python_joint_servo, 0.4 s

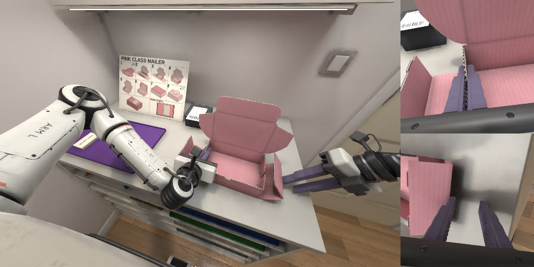R joints 78 67 -84 109 108 -65 40, 432 -200 36, 4 53 -85, -6 -85 -53, 43. L joints 88 28 -126 130 2 -91 120, 495 100 27, 90 -6 -43, -7 -100 0, 3. Torso joints 327. Base. Head 17 43. Camera 148 24 452, 70 22 -68, 30 -95 0
right.servo_j([1.360, 1.174, -1.466, 1.900, 1.889, -1.130, 0.690])
right.gripper.move(0.043)
left.servo_j([1.532, 0.495, -2.200, 2.261, 0.029, -1.580, 2.093])
left.gripper.move(0.003)
torso.move(0.327)
base.move(0.000, 0.000, 0.000)
head.move(0.302, 0.750)

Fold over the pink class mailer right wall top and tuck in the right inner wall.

right.servo_j([1.291, 1.203, -1.454, 1.861, 2.117, -0.996, 0.485])
right.gripper.move(0.044)
left.servo_j([1.515, 0.474, -2.199, 2.233, 0.028, -1.599, 2.103])
left.gripper.move(0.000)
torso.move(0.326)
head.move(0.300, 0.750)
